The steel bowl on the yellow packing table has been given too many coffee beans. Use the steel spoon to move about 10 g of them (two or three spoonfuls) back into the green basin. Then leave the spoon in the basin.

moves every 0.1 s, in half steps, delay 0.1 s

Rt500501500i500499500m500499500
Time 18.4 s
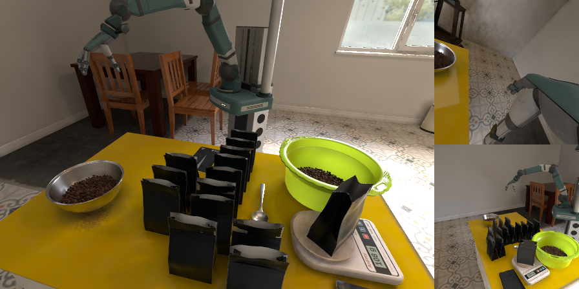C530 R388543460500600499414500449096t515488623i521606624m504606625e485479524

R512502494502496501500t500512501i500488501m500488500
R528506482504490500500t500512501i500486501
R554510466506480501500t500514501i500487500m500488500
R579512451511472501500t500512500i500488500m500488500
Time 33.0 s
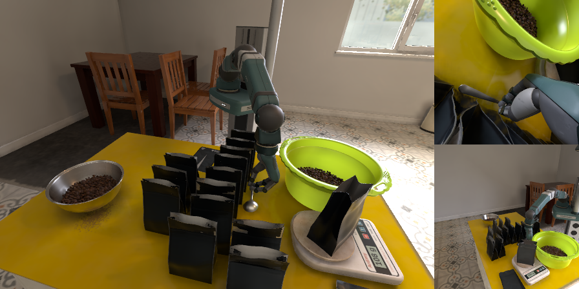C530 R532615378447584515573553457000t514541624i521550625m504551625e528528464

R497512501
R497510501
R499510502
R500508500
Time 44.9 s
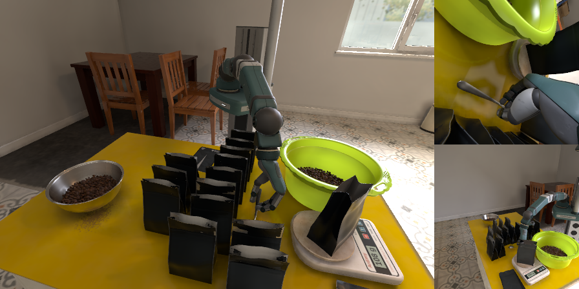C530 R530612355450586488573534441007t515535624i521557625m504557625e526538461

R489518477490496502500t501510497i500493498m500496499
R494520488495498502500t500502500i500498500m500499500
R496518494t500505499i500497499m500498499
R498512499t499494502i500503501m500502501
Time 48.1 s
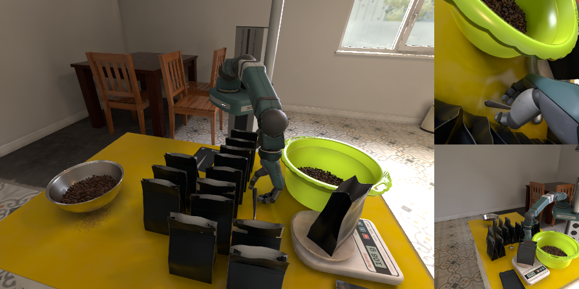C530 R535616373449585515571551452028t515526624i521568625m504569625e529537462

R501502512511474505500
R501500512509478504500
R500502509505484503500
R500500504504490502500
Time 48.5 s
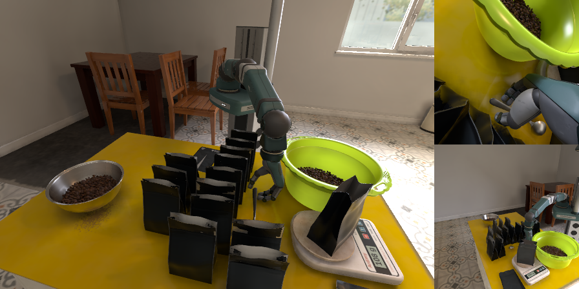C530 R535616375444582511576556467028t515526624i521568625m504569625e529539461

R499500502
R499500502502498501500
hold
hold
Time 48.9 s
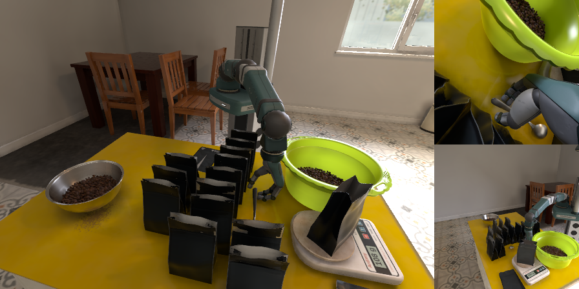C530 R535616375444582511577557470028t515526624i521568625m504569625e530540461

R500500500
hold
R500498500
R500488496496502498500
R498478490492506498500t500504500i500495500m500495500
R493474477486508498500t500505500m500496500
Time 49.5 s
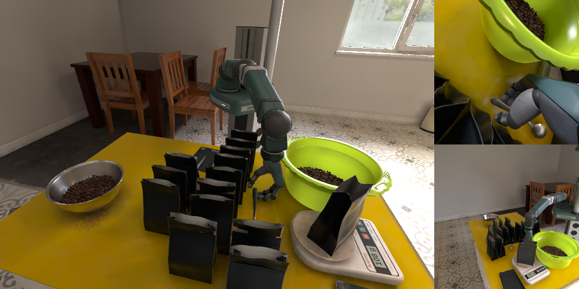C530 R535615374444582510577556468028t515526624i521568625m504568625e529538461

R489480464479508497500t500506499i500496499m500498499
R485488448471510495500t500507501i500494500m500494500
R482498440467510495500t500502500m500495500
R479504437467510495500t500502500
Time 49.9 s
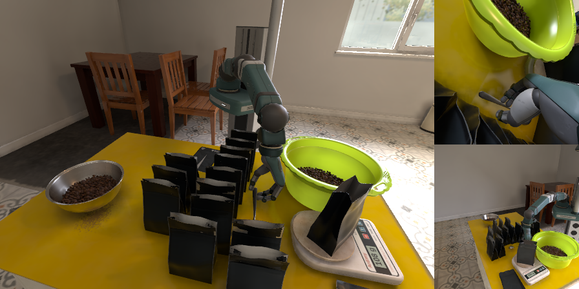C530 R532611363447585497575545452013t515533624i521560626m504561625e527536462

R480506440467508495500t500501500m500499500
R485510453473506496500t500508498i500495498m500498499
R490514469483504499500t499500500i500498500m500499500
R493518481492502498500t500505498i500495498m500497499
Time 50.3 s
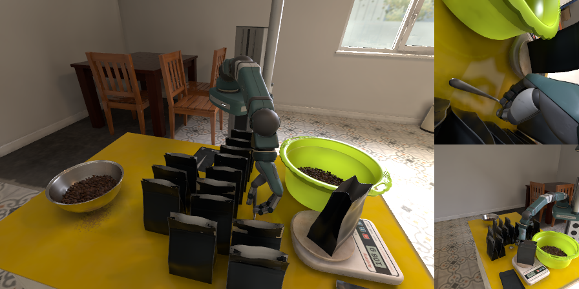C530 R529613353449585485574534441006t515537623i521556625m504559625e525539461

R496520489t500500501i500501501m500498501
R500516496t501503500i500499500m500499500
R500512500t501508498i500495499m500498499
R500506500t500499501i500501500m500499500
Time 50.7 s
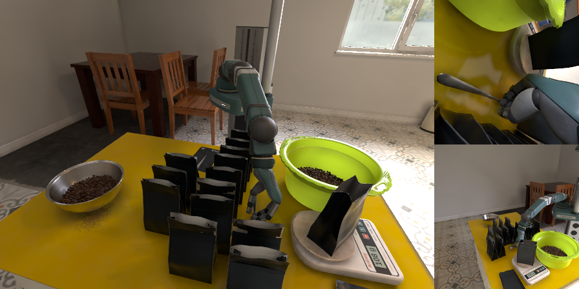C530 R528617351449585484573532440003t516539624i521555625m504557625e525543460

R500506500
hold
hold
R499498502
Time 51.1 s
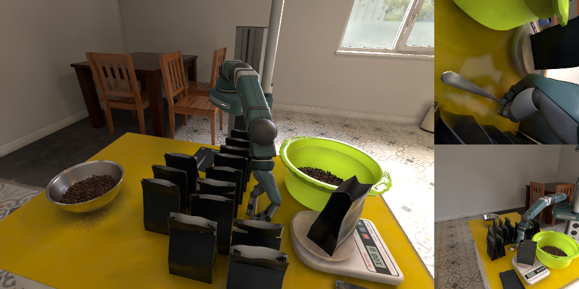C530 R528618351449585484573532440004t515537624i521556625m504556625e525543460

R500494500t500495500i500506501m500505500
R499484502t500487500i500514501m500513500
R500474504i500512500
R505468513504498502500m500508500
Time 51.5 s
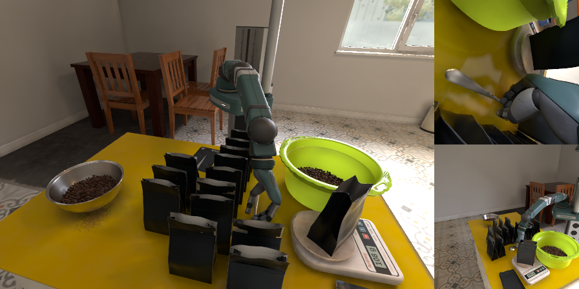C530 R528616351449585484573532440020t515530625i521565626m504565625e525540461

R509470522508494502500
R512478535515490505500
R516486545522488506500t500499500
R520494551526486506500
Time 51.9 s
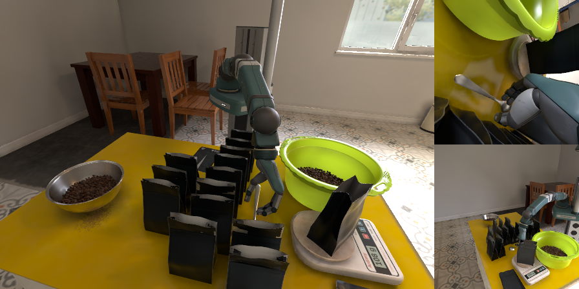C530 R530610357448584488576539447030t515524625i521570625m504570625e527534462

R520496551526486506500
R515496543522488506500
R511496532516490503500
R508498521512494503500
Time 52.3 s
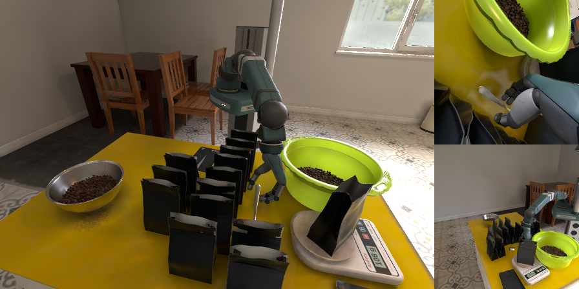C530 R534609367445583496578550462031t515524624i521570625m504570625e529532463

R505498513508496502500
R502500505
hold
hold
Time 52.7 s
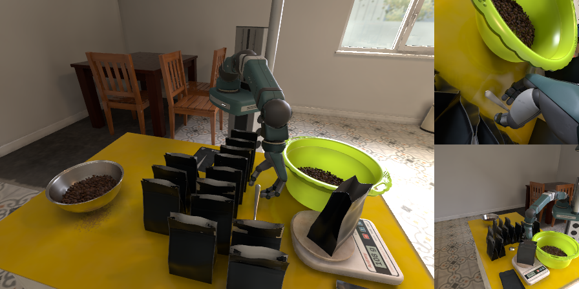C530 R535609370444583499578552466031t515524624i521570625m504570625e529532463

hold
R502506501
R502514501502498501500
R504524502506498501500
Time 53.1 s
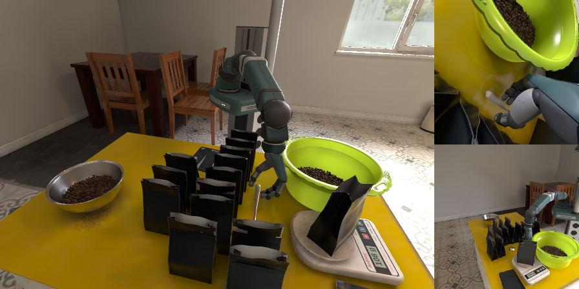C530 R535611370444583499579552467031t515524624i521570625m504570625e529534463

R504528502506498501500
R504526506506500501500
R501518512504504500500
R503510517507506499500
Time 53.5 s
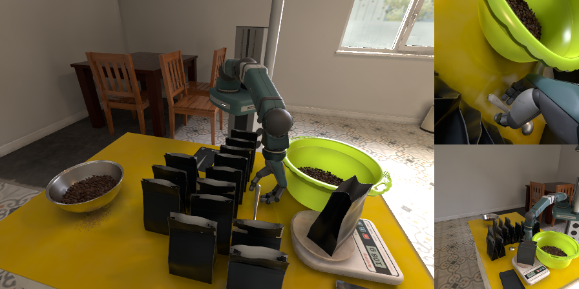C530 R536616372444583504578554469031t515524624i521570625m504570625e530539461

R503502521511508501500
R506500520511508501500
R505500518509508500500
R501498512
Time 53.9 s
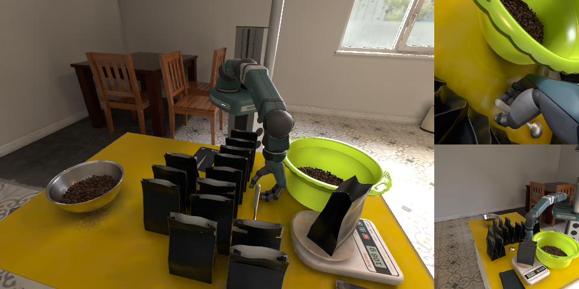C530 R537616376444582512576557468031t515524624i521570625m504570625e530540461

R499498506503502499500
hold
hold
R500500500500500500500
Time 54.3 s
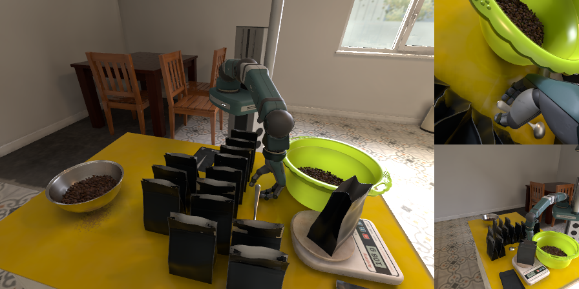C530 R537616376444582513576557468031t515524624i521570625m504570625e530539461

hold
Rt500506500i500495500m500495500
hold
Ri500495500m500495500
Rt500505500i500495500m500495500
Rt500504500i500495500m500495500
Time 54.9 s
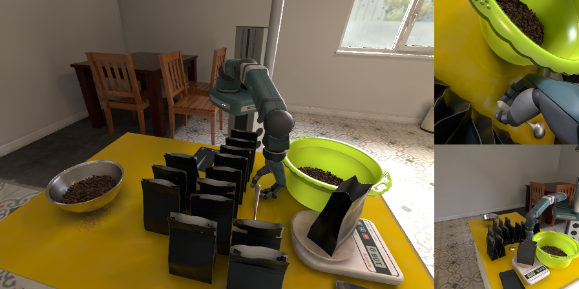C530 R537616376444582513576557468020t515530625i521564625m504564625e530540461

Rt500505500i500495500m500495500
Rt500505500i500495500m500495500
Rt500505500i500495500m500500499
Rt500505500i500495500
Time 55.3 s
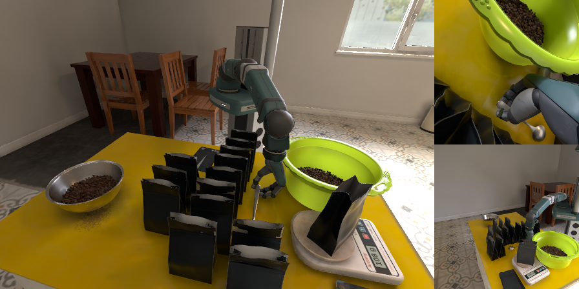C530 R537616376444582513576557468009t515535625i521558626m504559626e530540461

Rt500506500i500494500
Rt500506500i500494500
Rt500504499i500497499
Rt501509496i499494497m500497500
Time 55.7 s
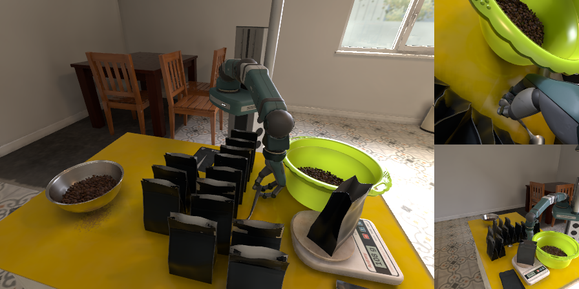C530 R537616376444582513576557468002t515540625i521553626m504561625e530540461

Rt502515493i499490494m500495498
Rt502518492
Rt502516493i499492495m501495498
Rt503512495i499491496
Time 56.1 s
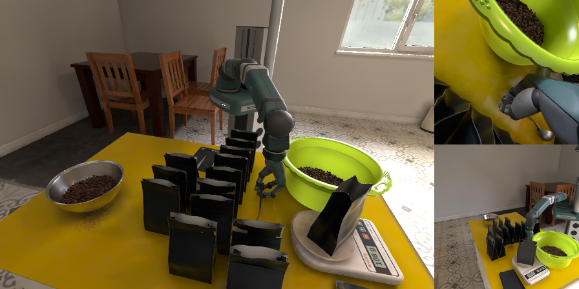C530 R537616376444582513576557468000t514548621i521550624m504557623e530540461

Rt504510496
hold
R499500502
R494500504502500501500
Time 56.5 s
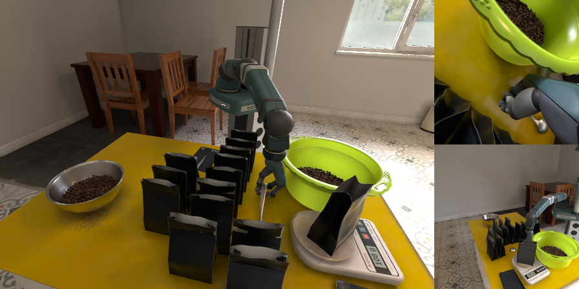C530 R537616376444582513576557468000t512548621i521551625m505556623e530539461

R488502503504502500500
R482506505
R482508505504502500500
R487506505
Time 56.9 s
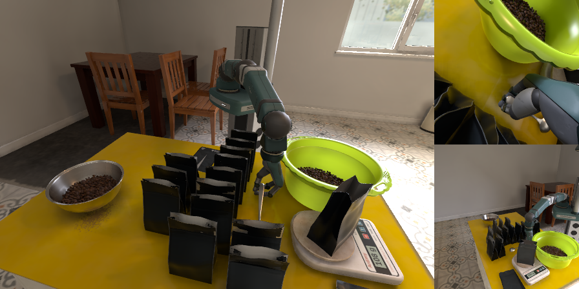C530 R533617377444581516575558469000t512548621i521550625m505556623e529541461

R492508503m500497499
R497504501t504503499i499496498m499500500
R501500498500498500500t503490502i500508501m499506501
R504498497498496499500t503481503i501514501m500510502
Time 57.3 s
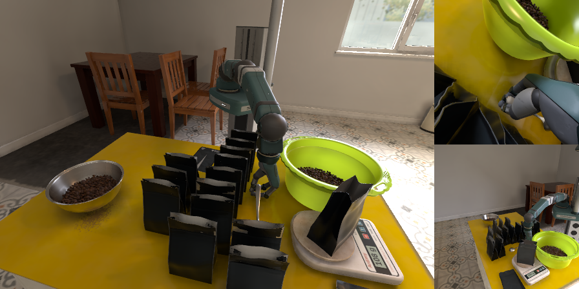C530 R532618377444581517575558469000t512547621i521552625m504557624e529542461

R507496499498494499500t503481503i500513501
R508496497497490501500i500509500m500507501
R510496494497488501500m500506501
R510496494497490501500i500503500
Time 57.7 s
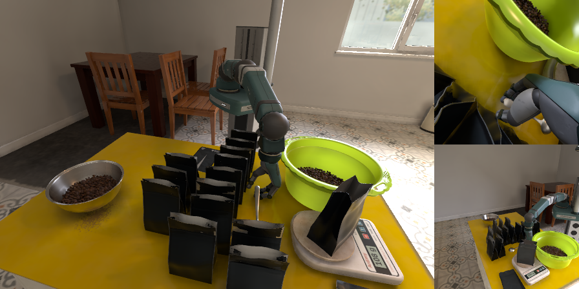C530 R534617377443581512577558473021t515529624i521565625m504565625e529541461

R509496495497490501500
R506496496497488501500
R506494496497488501500m500499500
R506494496500492500500
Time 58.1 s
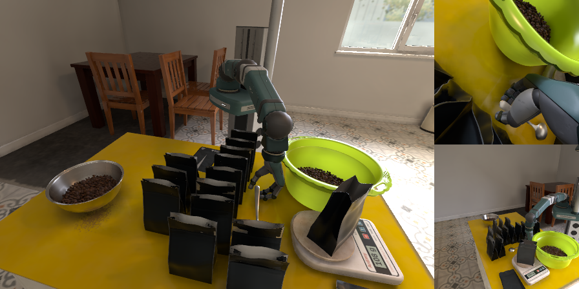C530 R536616375442581505579558479025t515528625i521567625m504568626e530540461

R504496497500494500500m500498500
hold
Ri500499500
hold
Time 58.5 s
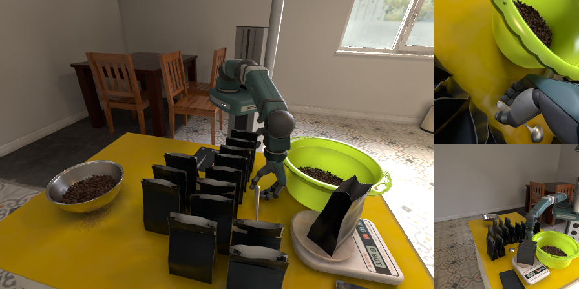C530 R536616375442581503579558481024t515527625i521566625m504567626e531541461

hold
R499498502
hold
R498498499
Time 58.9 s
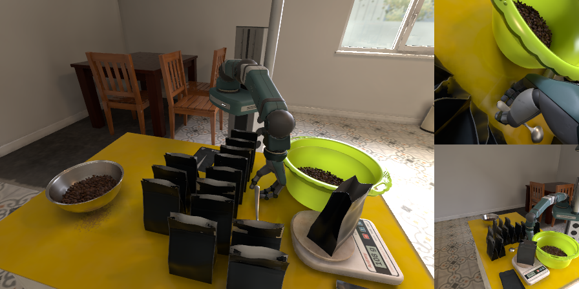C530 R536616375442581504579558481024t515527625i521566625m504567626e531540461

hold
hold
hold
R499498502
Rt500505500i500495500m500494500
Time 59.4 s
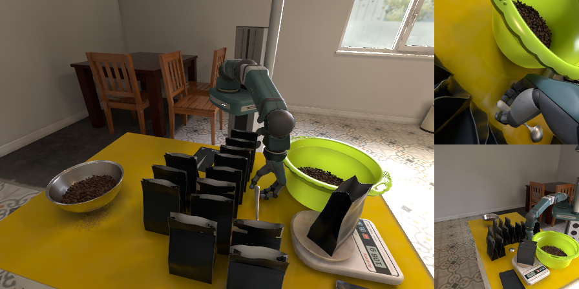C530 R536616375442581504579558481024t515527625i521566625m504567626e531540461

hold
Rt500505500i500494500m500494500
Rt500505500i500494500m500494500
Rt500505500i500494500m500494500
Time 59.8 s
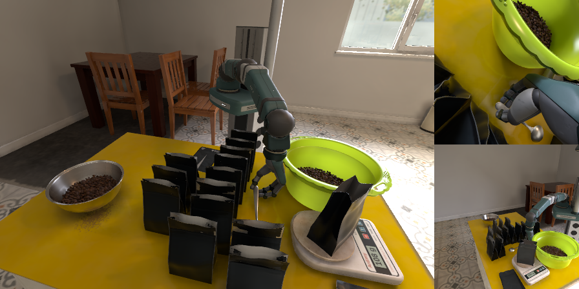C530 R536616375442581504579558481011t515533625i521559626m504559626e530540461

Rt500505500i500494500m500494500
Rt500505500i500494500m500494500
Rt500505500i500495500m500495500
Rt500505499m500497499
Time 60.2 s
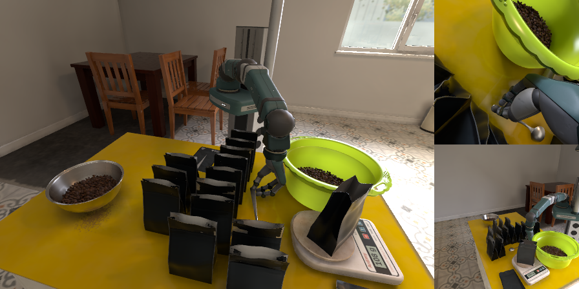C530 R536616375442581504579558481000t516538625i521553626m504553626e530540461

Rt500507498i499494498m500496498
Rt501511496i499491497m500496498
Rt502518493i499487494m500494497
Rt502514495i499490496m500496498
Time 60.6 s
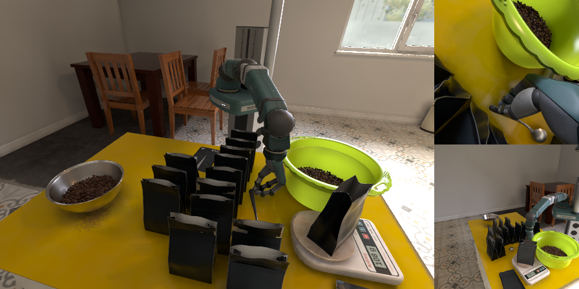C530 R536616375442581504579558481000t515543624i522550626m504548624e530540461

Rt501505498i499496498m501500500
Rt500501499i499499499m501501500
Rt500501499m500501500
hold
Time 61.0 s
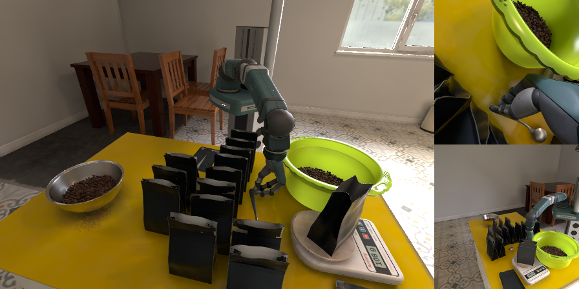C530 R536616375442581504579558481000t515542624i522551625m504549625e530540461

hold
R499496497498502499500t500498500i500501500m500503501
R498492495496506498500t500486501i501514502m500515502
R496486489495512497500t500477501i501524501m499525501
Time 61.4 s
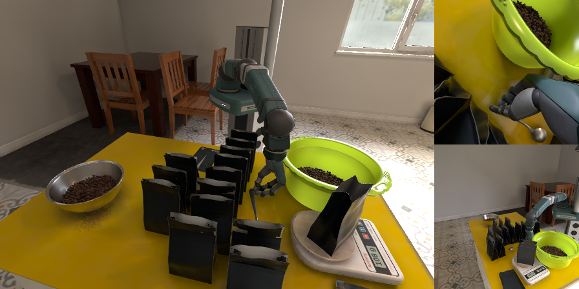C530 R536615374442581504579557479001t515538624i522555626m504554626e530539461

R493480481490518498500t500473500i499523500m500527500
R491478473486518496500i499517499m500517499
R491480467482516496500t500491500i499509499m501509499
R494484462478512496500
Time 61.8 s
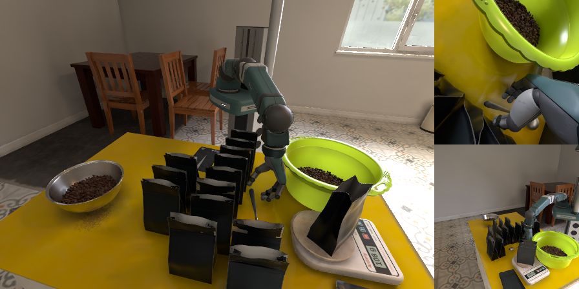C530 R534611369445583503577552464052t515513624i522580626m504580625e529538461

R497488459478508496500
R498490457478506496500
R498492457476504495500
R496492456475504497500
